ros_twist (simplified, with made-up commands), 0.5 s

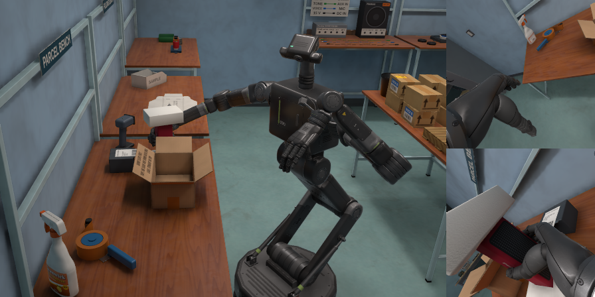R 443 -471 139, 17 99 0, 98 -17 3, 72, tips 17 -1 124, 21 87 126, 4 86 125, -12 86 122, -28 91 108. L 376 359 349, 0 0 -100, -100 0 0, 96, tips 15 12 123, 21 -106 124, 4 -106 125, -13 -107 122, -28 -104 102. Base. Camera 1333 1306 1012, -52 -74 -42, -83 56 3

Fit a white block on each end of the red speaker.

right_twist: {linear: {x: -0.004, y: -0.001, z: 0.000}, angular: {x: 0.00, y: 0.00, z: 0.00}}
right_gripper: {position: 0.096}
right_thumb: {thumb_x: -0.001, thumb_y: -0.030, thumb_z: -0.002}
right_index: {index_x: 0.000, index_y: 0.029, index_z: 0.000}
right_middle: {middle_x: 0.000, middle_y: 0.038, middle_z: 0.000}
right_ring: {ring_x: 0.000, ring_y: 0.032, ring_z: 0.000}
right_little: {little_x: 0.001, little_y: 0.027, little_z: -0.014}
left_twist: {linear: {x: 0.000, y: 0.000, z: 0.000}, angular: {x: 0.00, y: 0.00, z: 0.00}}
left_gripper: {position: 0.096}
left_thumb: {thumb_x: 0.000, thumb_y: 0.000, thumb_z: 0.000}
left_index: {index_x: 0.000, index_y: 0.000, index_z: 0.000}
left_middle: {middle_x: 0.000, middle_y: 0.000, middle_z: 0.000}
left_ring: {ring_x: 0.000, ring_y: 0.000, ring_z: 0.000}
left_little: {little_x: 0.000, little_y: 0.000, little_z: 0.000}
cmd_vel: {linear: {x: 0.000, y: 0.000}, angular: {z: 0.000}}
